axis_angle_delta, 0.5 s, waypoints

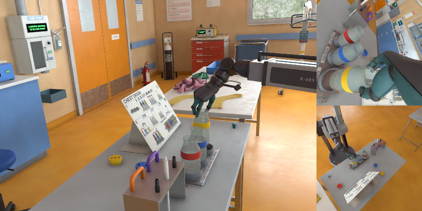R 659 49 965, 34 -11 -93, 32 95 1, 50, tips 16 14 122, 23 79 123, 6 78 123, -8 28 66, -17 30 58. Base. Camera 120 1106 1374, 56 -77 -30, -82 -57 -6

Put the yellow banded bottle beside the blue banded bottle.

position: -0.8 0.1 -0.5; rotation: 0.45 0.89 -0.05 0.7; gripper: 3.5; thumb: 0.0 2.3 -0.6; index: -0.1 -1.0 -0.1; middle: 0.0 -1.5 -0.4; ring: 0.0 0.1 -0.2; little: 0.0 0.1 -0.1
